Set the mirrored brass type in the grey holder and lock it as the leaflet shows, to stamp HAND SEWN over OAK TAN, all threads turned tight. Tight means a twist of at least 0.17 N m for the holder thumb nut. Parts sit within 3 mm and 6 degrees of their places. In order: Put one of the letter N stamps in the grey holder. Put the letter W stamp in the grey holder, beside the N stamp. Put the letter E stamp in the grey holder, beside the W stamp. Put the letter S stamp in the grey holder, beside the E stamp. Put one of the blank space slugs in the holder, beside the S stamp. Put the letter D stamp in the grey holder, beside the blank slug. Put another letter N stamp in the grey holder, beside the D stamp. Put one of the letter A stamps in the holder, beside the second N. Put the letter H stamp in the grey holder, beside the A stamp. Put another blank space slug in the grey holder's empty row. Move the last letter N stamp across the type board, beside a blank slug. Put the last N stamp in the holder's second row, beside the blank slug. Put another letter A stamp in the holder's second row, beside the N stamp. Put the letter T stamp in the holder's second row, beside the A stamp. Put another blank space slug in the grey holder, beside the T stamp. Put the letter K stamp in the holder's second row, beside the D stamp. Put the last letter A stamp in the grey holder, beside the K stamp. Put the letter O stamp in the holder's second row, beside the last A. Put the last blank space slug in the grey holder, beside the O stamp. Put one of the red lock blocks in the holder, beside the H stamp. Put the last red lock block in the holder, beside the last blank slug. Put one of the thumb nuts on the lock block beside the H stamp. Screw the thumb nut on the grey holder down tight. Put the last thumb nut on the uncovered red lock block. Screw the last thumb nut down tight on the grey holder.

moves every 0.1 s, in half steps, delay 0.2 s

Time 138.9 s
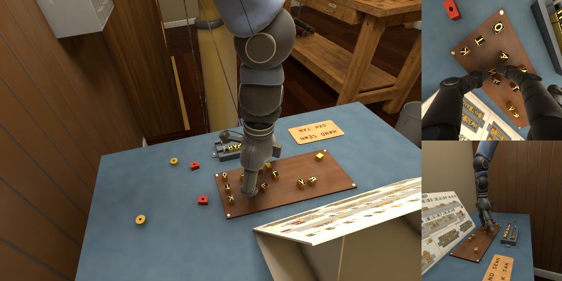C543 R516619335500600500545500589064t500484676i515516679m485625656e477433364

R509458558500492500500
R513474578500490500500
R516488588500490500500
R517494595502490500500
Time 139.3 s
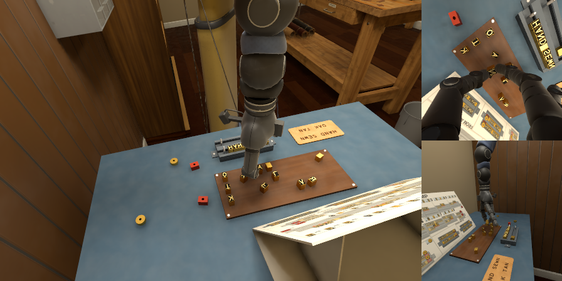C543 R517609342500600500542501591064t500484676i515516679m485625656e478422366

R517496595502490500500
R517498595500488500500
R517498595500488498500
R516500588502490498500
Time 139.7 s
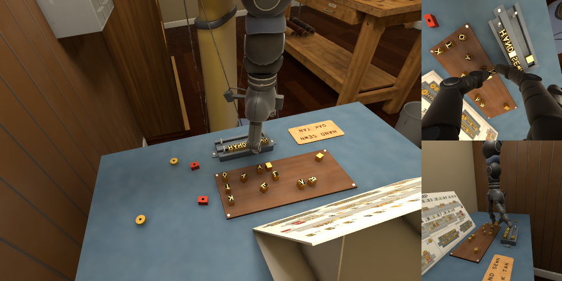C543 R521607361499600500535500594064t500484676i515516679m485625656e478420367

R513506578502492500500
R509514559502494500500
R507522541502496500500
R504520521
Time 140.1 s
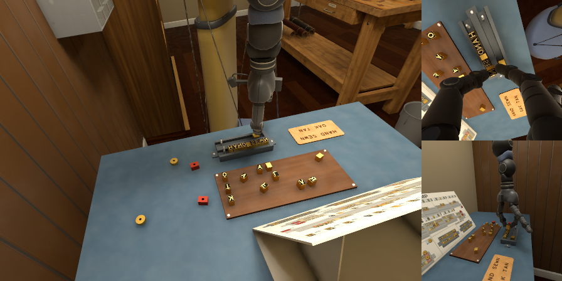C543 R525608380500600500528500596064t500484676i515516679m485625656e478423366

R501514506
R500506502
hold
hold
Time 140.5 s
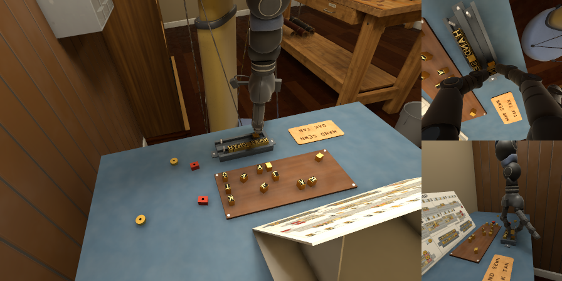C543 R526613385500600501526499597064t500484676i515516679m485625656e478430364

R498498502498500500500
hold
R500498504
hold
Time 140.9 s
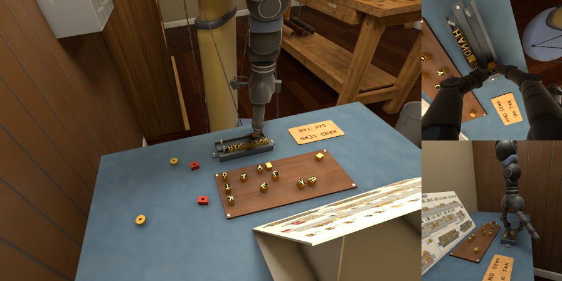C543 R526614385500600500526500597064t500484676i515516679m485625656e478430364

hold
R500506504500498500500
R499518506
R499520506
R500514504
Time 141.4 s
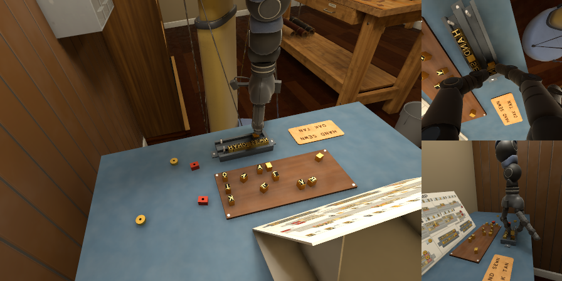C543 R526614385500600500525500597064t500484676i515516679m485625656e477431364

R500506502
R500506502t500501501i500499500
R502508502t500502502
R502508502
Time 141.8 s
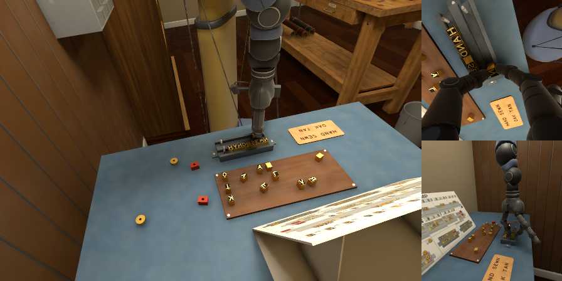C543 R526617385500600500525500597064t500483676i515515678m485625656e477435364

R502504502t500504501i500497499
R502502504t500505499i500495498
Rt500505497i500492497
hold
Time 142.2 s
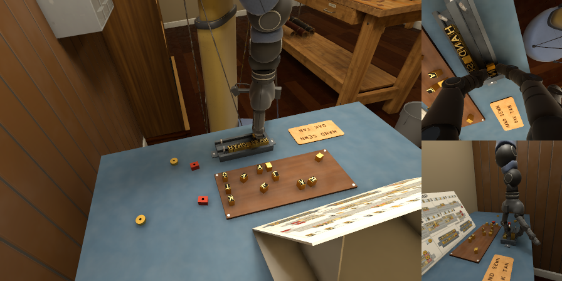C543 R526619385500600500525500597065t500484678i515517679m485625656e477437363

hold
hold
R500494504
R500488504
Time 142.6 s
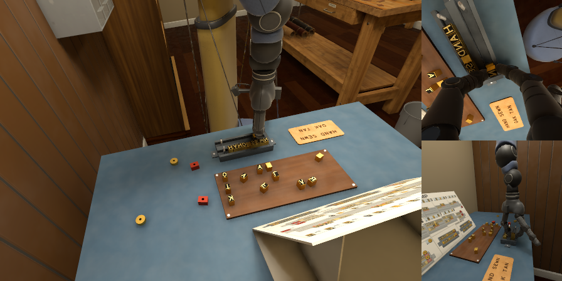C543 R527619386500600500525500597065t500484677i515516678m485625656e477437363

R500478504
R500466502
R500454498
R505448489
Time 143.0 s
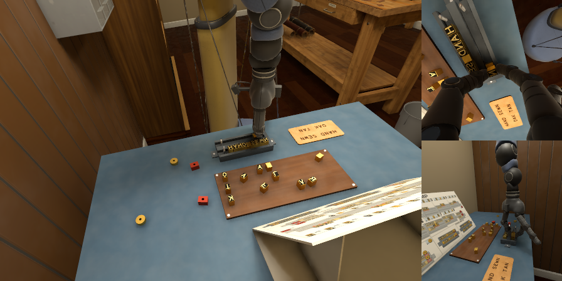C543 R527617386500600500525500597065t500484677i515516678m485625656e477435364

R518462464
R531480439
R538492420
R540498416
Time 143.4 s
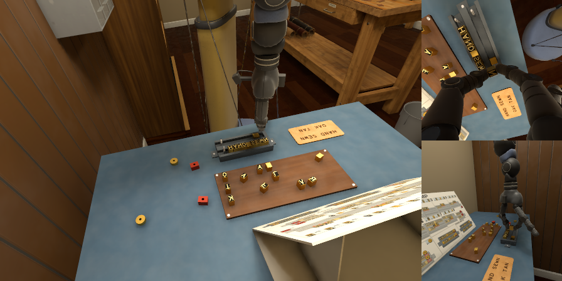C543 R529608382500600500525500597065t500484677i515516678m485625656e478426365

R540504422
R534512434
R521524456
R513534477
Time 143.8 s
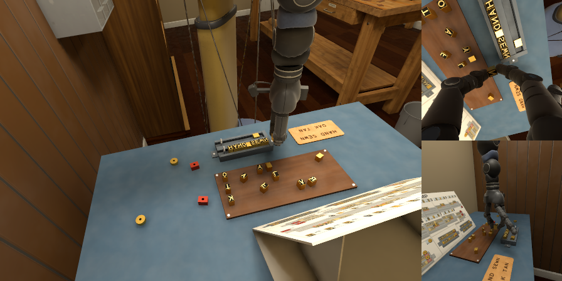C543 R537608364500600501525499597065t500484677i515516678m485625656e478430364

R505536493
R500534500
R500530504
R500526504
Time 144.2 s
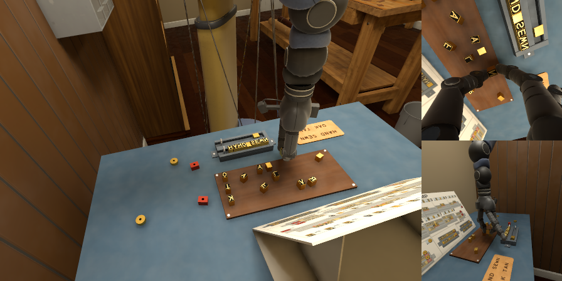C543 R540615357500600501525499597065t500484677i515516678m485625656e477440363

R498520502
R500514504
R500508502
R498502502
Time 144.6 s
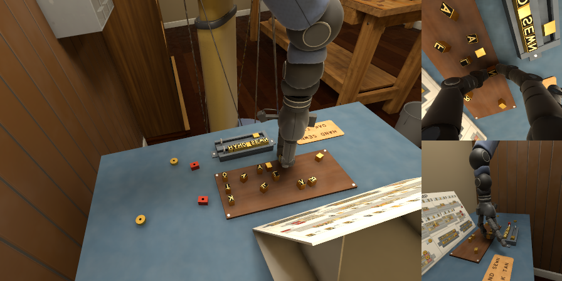C543 R540622357500600500525500597065t500484677i515516678m485625656e477446362

hold
hold
R500498502
hold
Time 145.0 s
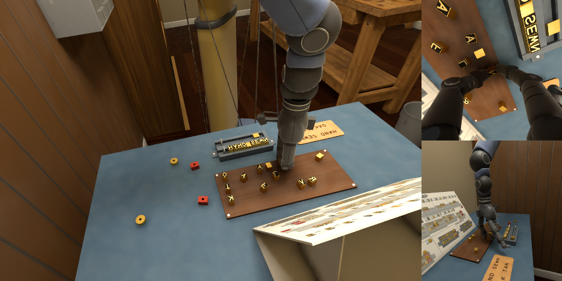C543 R540623357500600500525500597065t500484677i515516678m485625656e477448362

Rt500490500i500503500
Rt500486499i500504500
Rt500487498i500506500
Rt500489499i500503500
Rt500501500i500501500
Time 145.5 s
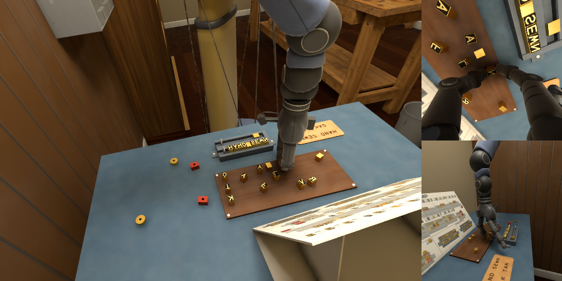C543 R540624357500600500525500597072t500477677i515518678m485625656e477448362

Rt500506501i500499500
Rt500509501
hold
hold
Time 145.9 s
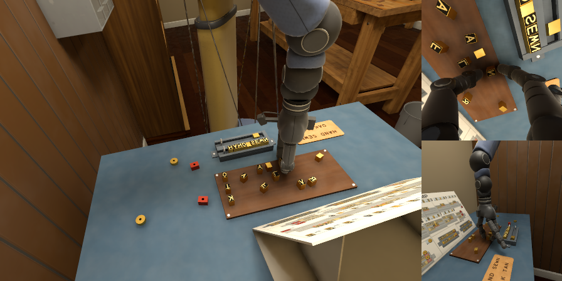C543 R540624357500600500525500597079t500472676i515521678m485625656e477448362

Rt500502500
Rt500501500
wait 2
Rt500498499i500502500
Rt500496499
hold
Rt500499501
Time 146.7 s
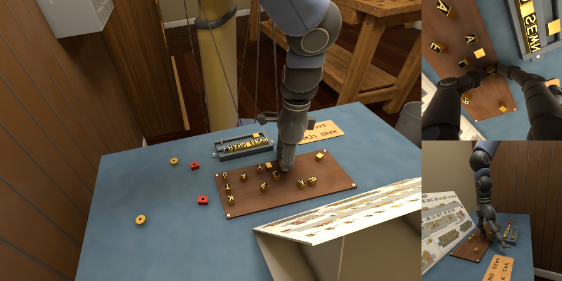C543 R540624357500600500525500597073t500478677i515520678m485625656e477448362

Rt500501501
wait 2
Rt500501500
hold
Rt500501499
Rt500502499
Rt500501499
R500494502t500499500
R500484504
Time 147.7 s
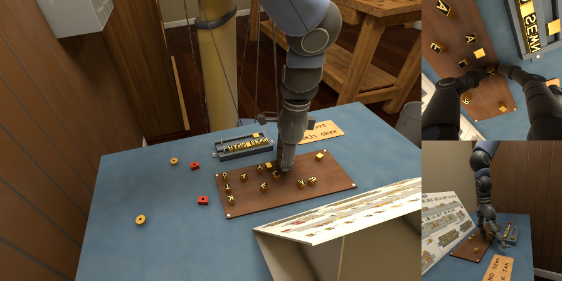C543 R540624357500600500525500597074t500477676i515522678m485625656e477448362

R498470504
R498454504500502500500
R495444509500510500500
R485450526500538500500
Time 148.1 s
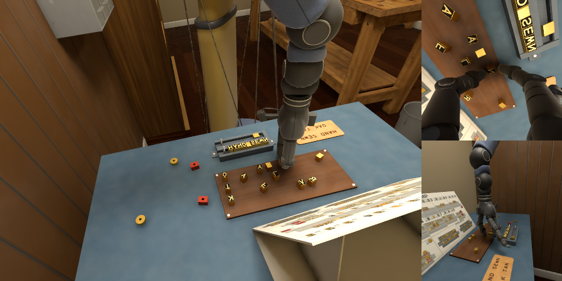C543 R540620357500600500526500597075t500476676i515522678m485625656e477445362

R472464545500566500500
R465480554500582500500
R461490560500590500500
R460496562500592498500
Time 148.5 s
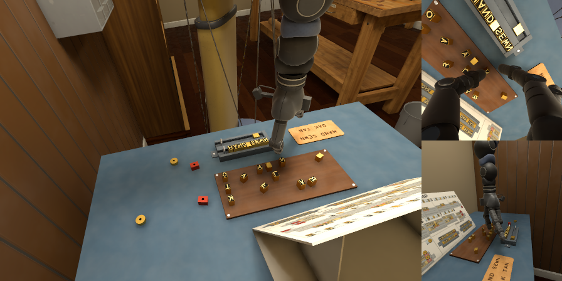C543 R536611364500600500558501582075t500476676i515522678m485625656e477433364

R463498560502592498500
R465498556502586500500
R468502551500576500500
R473508543500560500500
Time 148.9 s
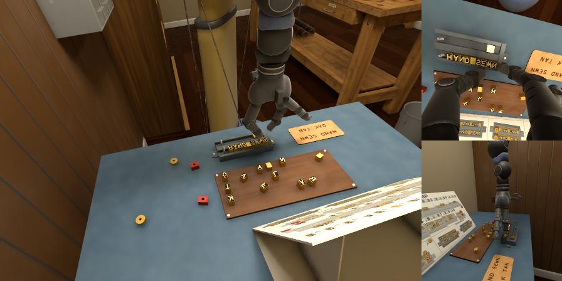C543 R528610376500600500597500526075t500476676i515522678m485625656e475428366

R480514532502544500500
R490516517502524500500
R495514505500508500500
R498508504
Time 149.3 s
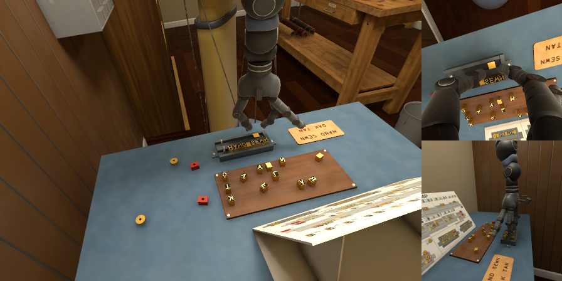C543 R523613384500600500599500485075t500476676i515522678m485625656e475429366

hold
hold
hold
hold
R500508502
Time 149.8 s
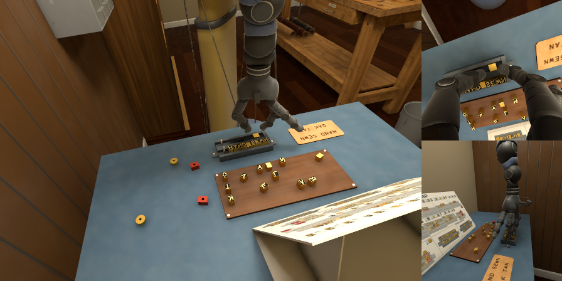C543 R523615384500600500599500484075t500476676i515522678m485625656e474431365

R498520502
R496520502
R492516499
R486506498
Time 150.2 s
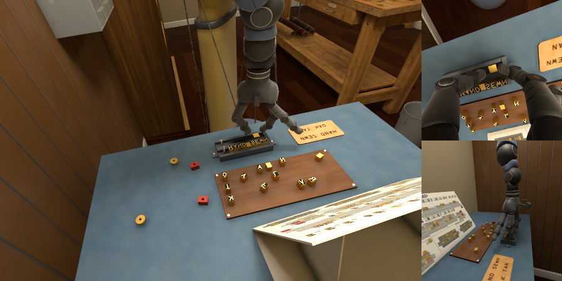C543 R523618384500600500599500484075t500476676i515522678m485625656e474434365

R484500500
R488500501
R494504501
R498506502i500500499
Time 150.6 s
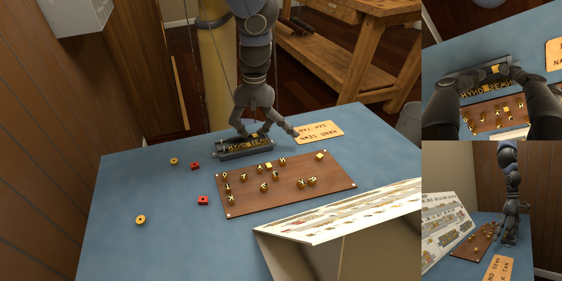C543 R520620383500600500599500484075t500476676i515522678m485625656e474435365

R500508502t500500501i500501499
R504506502
R505504505t500499502i500501500
R505502505t500498502i500500501
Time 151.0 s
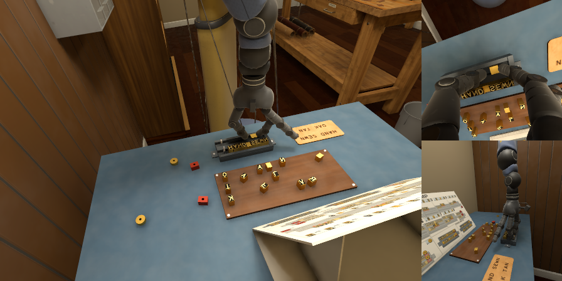C543 R520621383500600500599500484074t500477676i515522677m485625656e474436364

Rt500497501
Ri500501502
R499502506t500496499i500502503
Rt500497498i500504503
Rt500497498i500506503
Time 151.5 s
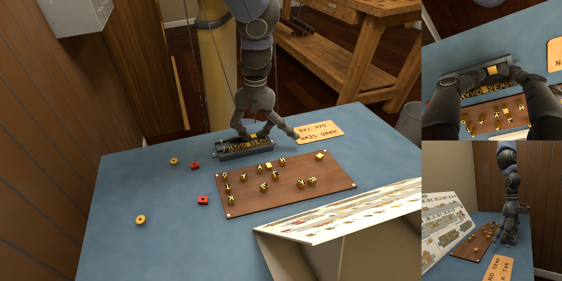C543 R521622383500600500599500484074t500476677i515521678m485625656e474437364

Rt500507500i500496502
Rt500511501i500491501
Ri500488499
Rt500507500i500483496
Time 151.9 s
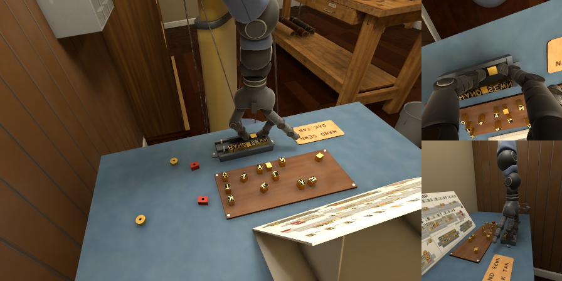C543 R521622383500600500599500485074t500477675i515521679m485625656e474437364

Rt500506499i500482493
Ri500485494
Ri500489495
Ri500491495
Ri500493496
Ri500493496
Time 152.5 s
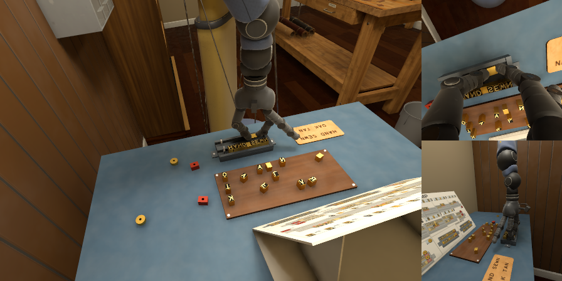C543 R521622383500600500599500484065t500484677i515517680m485625656e474437364

Ri500492495
hold
hold
R500486502
R502470502
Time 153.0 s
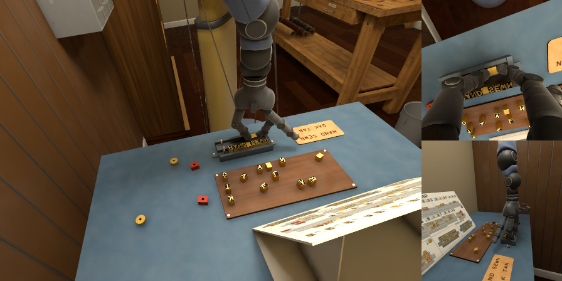C543 R521622383500600500599500484065t500485677i515518679m485625656e474438364

R502454502
R504446498500492500500
R520456484500466500500
R540470467500438500500
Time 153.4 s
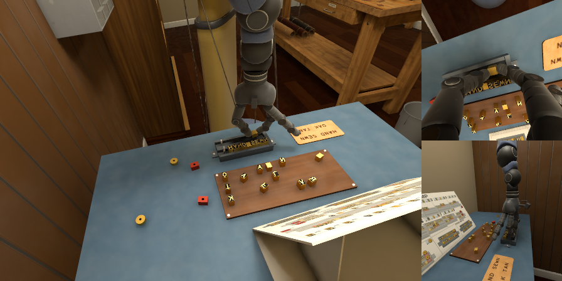C543 R521617383500600500599500484065t500484677i515518678m485625656e475432365

R552484456500422500500
R556492450500412500500
R558498451500410500500
R561498449498410500500
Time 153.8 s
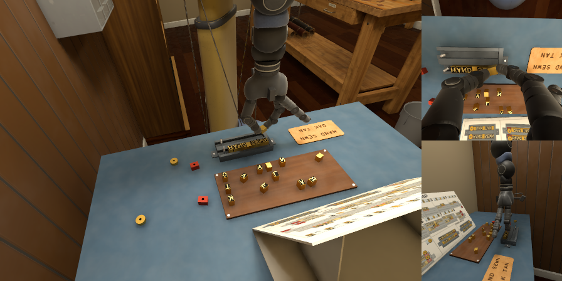C543 R529610377500600500597500524065t500484677i515518678m485625656e475428366

R560496451498410500500
R558498455498412500500
R554502454498416500500
R549506460498426500500
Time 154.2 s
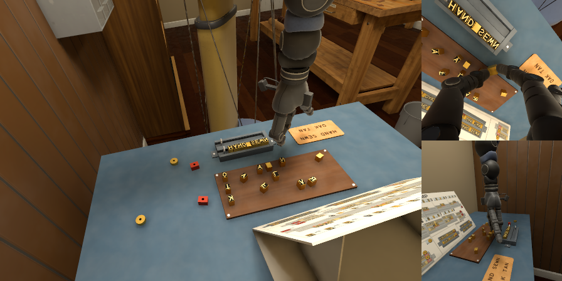C543 R542610365500600500560500580065t500484677i515518678m485625656e477435364

R538514468498442500500
R527520477498458500500
R513526490498476500500
R504530498
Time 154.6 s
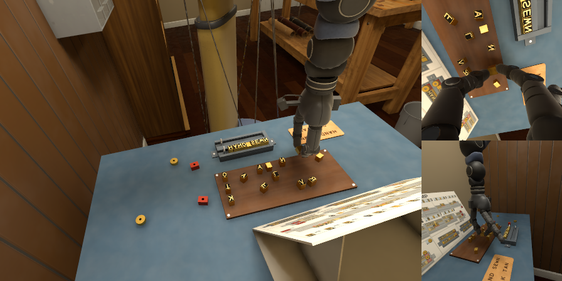C543 R552612356500600500509500600065t500484677i515518678m485625656e477446362

R502528502
R500526504500500500500
R500520504
R500514502
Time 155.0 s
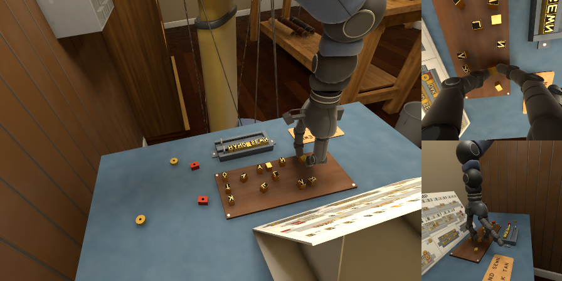C543 R554619354500600500498500600065t500484677i515518678m485625656e477455361

R500508502
R498502502
hold
hold
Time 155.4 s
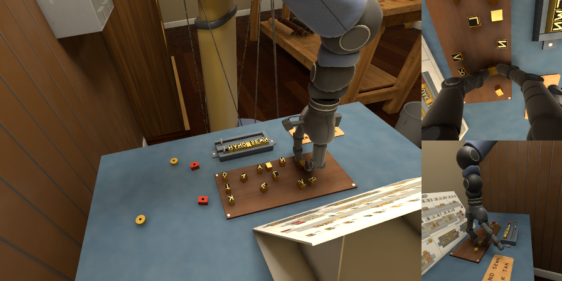C543 R554623354500600500497500600065t500484677i515518678m485625656e477459361

R500498504
hold
hold
hold
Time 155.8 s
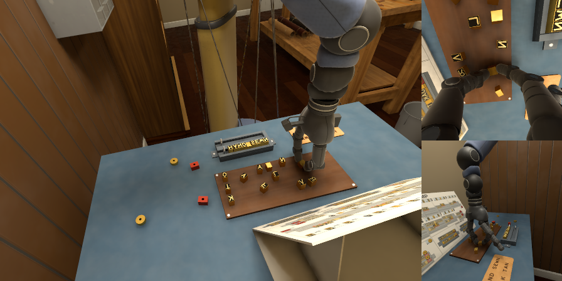C543 R554623354500600500497500600065t500484677i515518678m485625656e477459361

Rt500485499i500507500
Rt500488498i500511500
Rt500489496i500512500
Rt500495499i500504500
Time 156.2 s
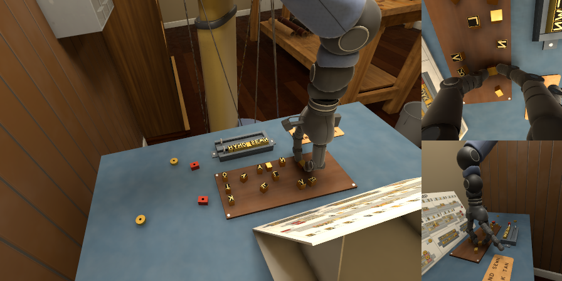C543 R554623354500600500497500600071t500479677i515519678m485625656e477459361

Rt500501501i500497500
Rt500503502i500495500
Rt500504502i500496500
Rt500503501
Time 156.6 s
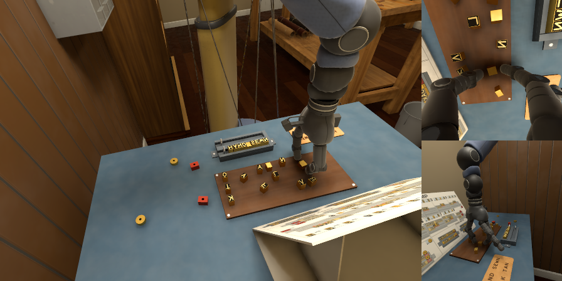C543 R554623354500600500498500600081t500472676i515526678m485625656e477460361

hold
hold
hold
Rt500502500i500498500
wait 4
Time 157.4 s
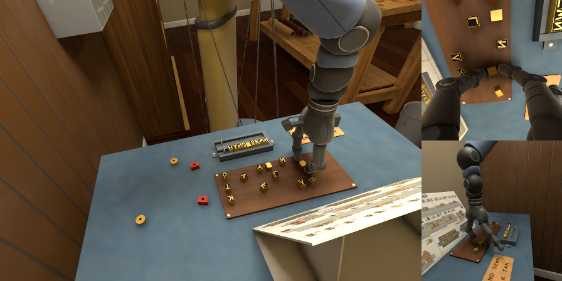C543 R554623354500600500498500600074t500477677i515521678m485625656e477460361

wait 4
R500482502
R500468502500502500500
R498458500498514502500
R498458502498530504500
R498468500499552508500
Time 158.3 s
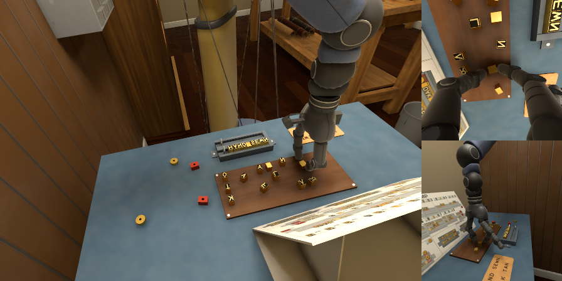C543 R554620354500600500498500600073t500477677i515521678m485625656e477456361

R498484496501572512500
R499494494500584514500
R499496494502588516500
R497498496506590517500
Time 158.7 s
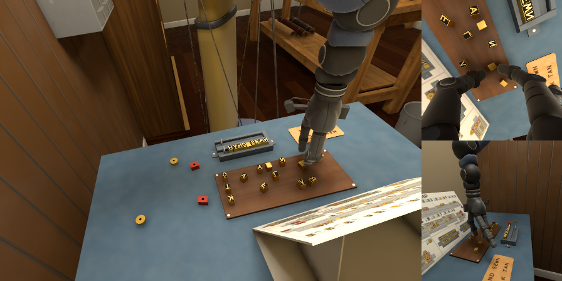C543 R554614353494600500535502594073t500477677i515521678m485625656e477456361

R497498496508590515500
R497498496509586513500
R498498496509576509500
R497500496507562507500
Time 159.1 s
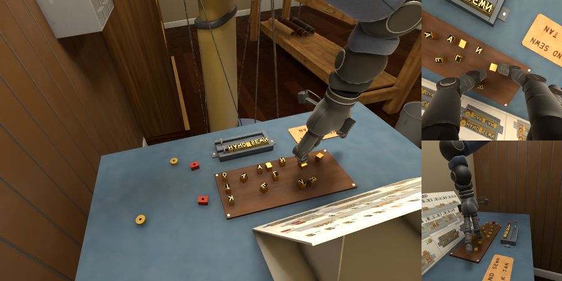C543 R553614352487599511586506551073t500477677i515521678m485625656e478465361

R497502496505546505500
R496506500504530502500
R498508502502514500500
hold
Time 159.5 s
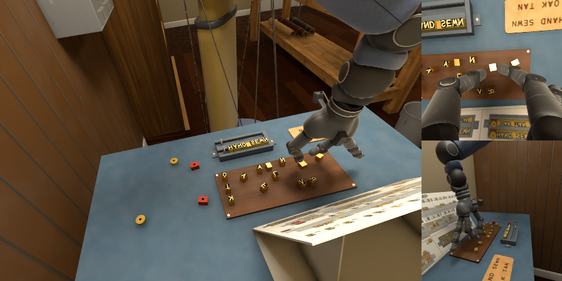C543 R553615351489597522599510506073t500477677i515521678m485625656e479467361

R500500502
R498498502500500500500
hold
hold
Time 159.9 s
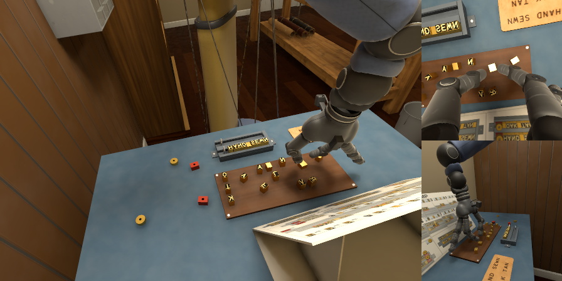C543 R553616351491597524600510500073t500477677i515521678m485625656e479468361

hold
R500502504
R500508504
R500516504
R500520504
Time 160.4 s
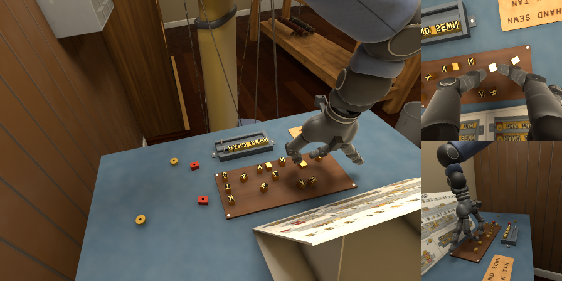C543 R552617351491597524600510499073t500477677i515521678m485625656e479468361

R500520504
R498514502
R498510502
R500506502
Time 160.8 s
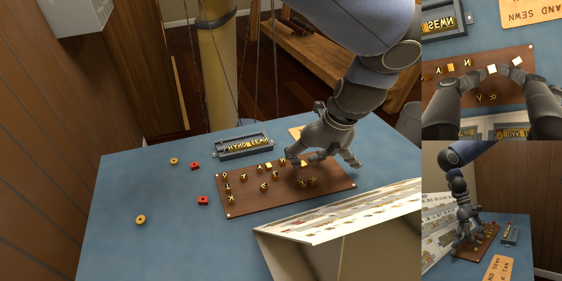C543 R553621351491597524600510499073t500477677i515521678m485625656e479473361

R500504504
hold
hold
hold
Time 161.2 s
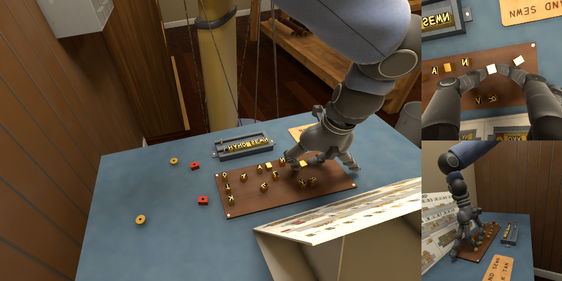C543 R553624351491597524600510500073t500477677i515521678m485625656e479475361

Rt500507500i500494500
hold
hold
Ri500496500
Rt500503499i500494500
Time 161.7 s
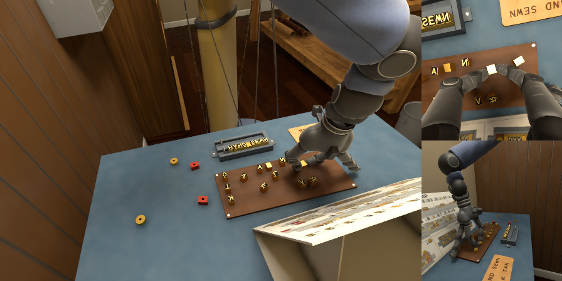C543 R552624351491597524600510500066t500482677i515517678m485625656e479475361

R500498502t500504498i500492499
Rt500506497i500490498
Rt500507497i500489497
Rt500508497i500489496
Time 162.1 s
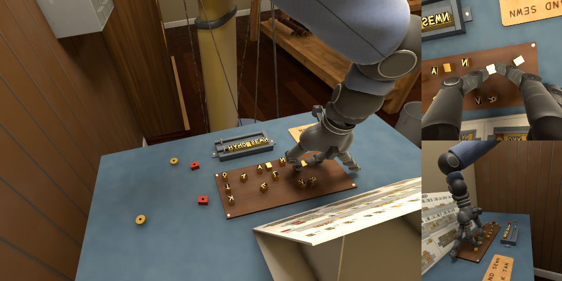C543 R553624351491597524600510499065t500483677i515516679m485625656e479475361

Rt500509496i500489494
hold
hold
R500482502
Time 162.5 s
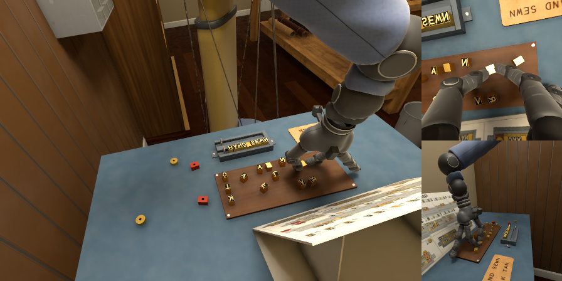C543 R553624351491597524600510499064t500483677i515515679m485625656e479475361

R500466502
R498450502
R498442504498498500500
R499446506487486494500
